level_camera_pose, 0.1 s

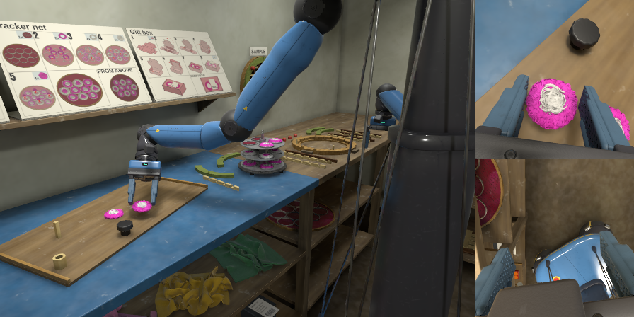R 597 376 1358, 0 100 0, 91 0 -43, 94. L -292 413 917, 2 73 -68, -99 -10 -13, 55. Base. Camera 1233, 0 30 95, 100 1 0
R649594590500600500591500457094 L427603479502573432401490487055 B500500500

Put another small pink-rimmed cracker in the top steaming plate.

L429603486504579439404485475053
